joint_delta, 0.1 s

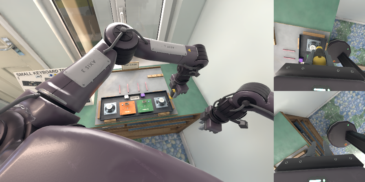R joints 87 57 -100 116 -78 -8 58, 403 -231 176, 0 1 -100, -100 0 0, 25. L joints 97 -5 -112 62 -73 16 103, 530 -52 201, 0 0 -100, -82 -57 0, 31. Torso joints 772. Base. Head 22 55. Camera 123 24 732, 53 22 -82, 37 -93 0

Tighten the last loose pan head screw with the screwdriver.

R500500500500499500500500 L484501516490489481580469 B500500500
